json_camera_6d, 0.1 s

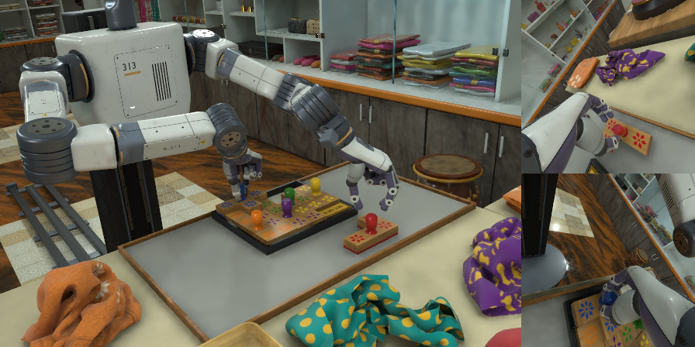R -48 46 1157, 9 92 38, 20 -39 90, 12, tips 15 32 124, 24 58 126, 6 59 125, -10 43 56, -22 42 51. L 220 58 988, 8 92 39, -100 5 9, 33, tips 15 -23 124, 24 -70 125, 6 -71 125, -10 -41 66, -21 -39 59. Base. Camera 546, -7 -92 -39
{"right": {"position": [-0.048, 0.046, 1.157], "rotation": [-0.975, 0.007, 0.223, 0.202, -0.388, 0.899], "gripper": 0.012, "thumb": [0.015, 0.032, 0.124], "index": [0.024, 0.058, 0.126], "middle": [0.006, 0.059, 0.125], "ring": [-0.010, 0.043, 0.056], "little": [-0.022, 0.042, 0.051]}, "left": {"position": [0.220, 0.058, 0.988], "rotation": [-0.060, 0.393, -0.918, -0.995, 0.047, 0.085], "gripper": 0.033, "thumb": [0.015, -0.023, 0.124], "index": [0.024, -0.070, 0.125], "middle": [0.006, -0.071, 0.125], "ring": [-0.010, -0.041, 0.066], "little": [-0.021, -0.039, 0.059]}, "base": [0.000, 0.000, 0.000]}

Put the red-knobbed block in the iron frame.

{"right": {"position": [-0.048, 0.046, 1.157], "rotation": [-0.976, -0.002, 0.218, 0.202, -0.387, 0.900], "gripper": 0.000, "thumb": [0.015, 0.043, 0.121], "index": [0.023, 0.053, 0.123], "middle": [0.006, 0.054, 0.123], "ring": [-0.010, 0.043, 0.056], "little": [-0.021, 0.041, 0.052]}, "left": {"position": [0.220, 0.061, 0.989], "rotation": [-0.060, 0.393, -0.918, -0.995, 0.047, 0.085], "gripper": 0.033, "thumb": [0.015, -0.023, 0.124], "index": [0.024, -0.071, 0.125], "middle": [0.006, -0.071, 0.125], "ring": [-0.010, -0.040, 0.066], "little": [-0.021, -0.039, 0.059]}, "base": [0.000, 0.000, 0.000]}
